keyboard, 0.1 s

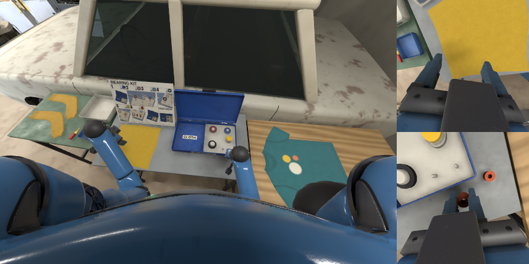R 199 749 265, 10 95 30, 95 -1 -30, 23. L -445 649 336, -20 93 31, 76 35 -55, 78. Base. Head 0 60. Camera 827, 0 87 50, 100 0 0

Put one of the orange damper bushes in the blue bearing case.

R> a10 r3 w17 q1 x23
